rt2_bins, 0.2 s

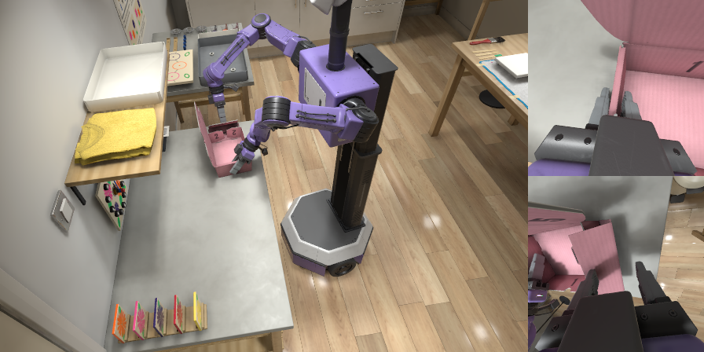R 458 -299 102, 2 28 -96, -6 -96 -28, 63. L 485 -18 33, 67 9 -74, -5 -98 -17, 24. Base. Camera 616 1045 1150, -16 -65 -74, -95 30 -6

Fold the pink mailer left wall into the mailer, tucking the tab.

0 130 149 122 137 127 128 105 128 128 128 128 128 128 193 128 128 128
